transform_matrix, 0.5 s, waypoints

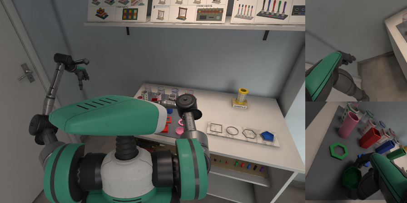R 583 10 30, -1 1 -100, 79 -61 -1, 69, tips 15 4 124, 24 89 125, 7 89 125, -10 40 66, -21 39 60. L 669 328 285, 0 0 -100, -100 0 0, 96, tips 15 12 123, 21 -106 124, 4 -106 125, -13 -107 122, -28 -104 102. Base. Camera -237 -103 784, 81 2 -59, -1 -100 -5
right matrix: 0.614 0.789 -0.011 0.583 0.789 -0.614 0.005 0.010 -0.002 -0.012 -1.000 0.030; gripper: 0.069; thumb: 0.015 0.004 0.124; index: 0.024 0.089 0.125; middle: 0.007 0.089 0.125; ring: -0.010 0.040 0.066; little: -0.021 0.039 0.060
left matrix: -0.002 -1.000 -0.004 0.669 -1.000 0.002 0.000 0.328 0.000 0.004 -1.000 0.285; gripper: 0.096; thumb: 0.015 0.012 0.123; index: 0.021 -0.106 0.124; middle: 0.004 -0.106 0.125; ring: -0.013 -0.107 0.122; little: -0.028 -0.104 0.102
base: 0.000 0.000 0.000

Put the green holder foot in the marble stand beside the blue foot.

right matrix: 0.614 0.789 -0.009 0.583 0.789 -0.614 0.006 0.010 -0.001 -0.011 -1.000 0.028; gripper: 0.060; thumb: 0.015 0.010 0.124; index: 0.024 0.083 0.125; middle: 0.007 0.084 0.125; ring: -0.010 0.041 0.066; little: -0.022 0.039 0.060
left matrix: -0.002 -1.000 -0.003 0.669 -1.000 0.002 0.000 0.328 0.000 0.003 -1.000 0.286
